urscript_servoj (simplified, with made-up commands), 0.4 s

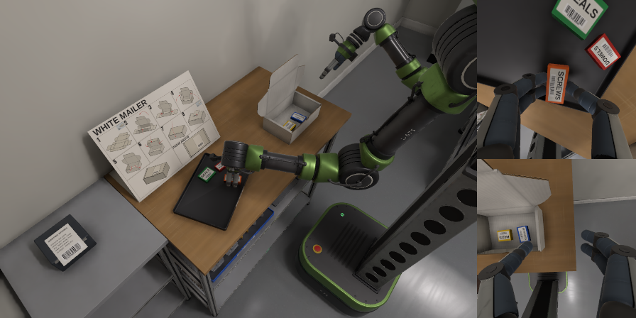R joints 5 -3 124 44 -100 92, 492 -173 198, 37 2 -93, 3 -100 -1, 75, tips 0 -47 146, 12 46 147, -12 46 147. L joints 33 8 86 39 -88 92, 502 409 39, 5 5 -100, 57 -82 -1, 25, tips 0 21 144, 12 -21 146, -12 -21 146. Torso joints 750. Base. Camera 92 851 929, 40 -46 -79, -75 -66 1
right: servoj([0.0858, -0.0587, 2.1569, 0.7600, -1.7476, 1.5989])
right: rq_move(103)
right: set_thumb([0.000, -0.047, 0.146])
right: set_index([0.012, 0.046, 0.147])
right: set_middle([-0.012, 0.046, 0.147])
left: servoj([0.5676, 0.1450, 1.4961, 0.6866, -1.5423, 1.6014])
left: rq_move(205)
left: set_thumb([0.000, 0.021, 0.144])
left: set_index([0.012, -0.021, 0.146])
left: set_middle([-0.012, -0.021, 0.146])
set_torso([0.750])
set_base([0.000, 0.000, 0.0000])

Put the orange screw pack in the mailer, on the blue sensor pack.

right: servoj([0.0866, -0.0589, 2.1564, 0.7613, -1.7473, 1.5987])
right: rq_move(101)
right: set_index([0.012, 0.046, 0.146])
left: servoj([0.4070, 0.0793, 1.7373, 0.6991, -1.6853, 1.6931])
left: rq_move(234)
left: set_thumb([0.000, 0.009, 0.140])
left: set_index([0.012, -0.010, 0.142])
left: set_middle([-0.012, -0.013, 0.143])
